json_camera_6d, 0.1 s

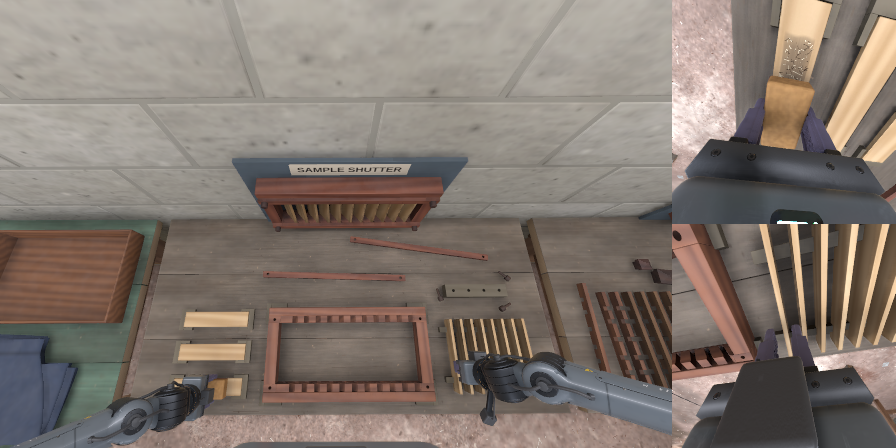R 356 399 762, 0 36 93, 100 0 0, 23. L -367 478 791, 0 36 93, 0 -93 36, 50. Base. Head 0 69. Camera 943, 0 -36 -93
{"right": {"position": [0.356, 0.399, 0.762], "rotation": [-0.004, -0.932, 0.364, 1.000, -0.005, -0.003], "gripper": 0.023}, "left": {"position": [-0.367, 0.478, 0.791], "rotation": [-1.000, 0.003, -0.004, -0.004, -0.933, 0.360], "gripper": 0.050}, "base": [0.000, 0.000, 0.000], "head": [-0.002, 1.200]}

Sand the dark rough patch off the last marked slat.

{"right": {"position": [0.357, 0.399, 0.761], "rotation": [-0.004, -0.932, 0.364, 1.000, -0.005, -0.003], "gripper": 0.023}, "left": {"position": [-0.343, 0.479, 0.794], "rotation": [-1.000, 0.004, -0.002, -0.004, -0.933, 0.361], "gripper": 0.041}, "base": [0.000, 0.000, 0.000], "head": [-0.001, 1.200]}
